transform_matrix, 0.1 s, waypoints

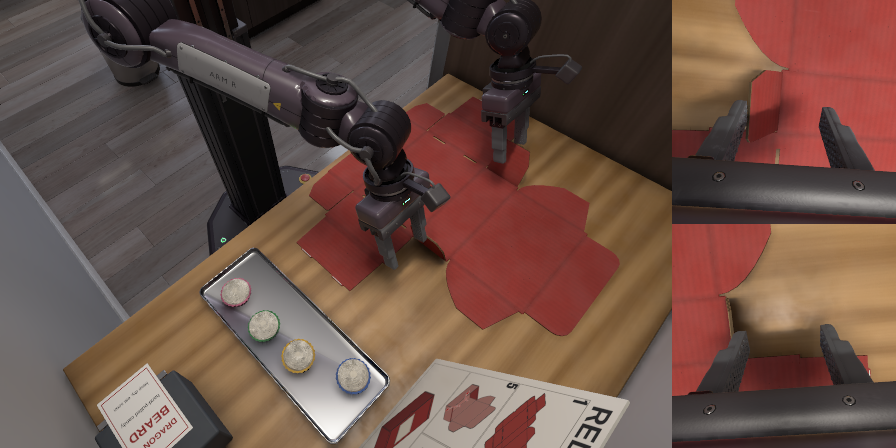R 565 -87 873, 34 -1 -94, 1 -100 2, 60. L 564 205 880, 35 -7 -93, 2 -100 8, 61. Base. Camera 743 -380 1448, -42 36 -84, 69 72 -4
right matrix: 0.940 0.009 0.340 0.565 0.014 -1.000 -0.011 -0.087 0.340 0.015 -0.940 0.873; gripper: 0.060
left matrix: 0.935 0.016 0.354 0.564 0.043 -0.997 -0.070 0.205 0.351 0.080 -0.933 0.880; gripper: 0.061
base: 0.000 0.000 0.000

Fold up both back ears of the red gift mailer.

right matrix: 0.941 0.008 0.339 0.566 0.012 -1.000 -0.009 -0.056 0.339 0.012 -0.941 0.873
left matrix: 0.939 0.011 0.342 0.564 0.034 -0.998 -0.061 0.172 0.341 0.069 -0.938 0.877; gripper: 0.060
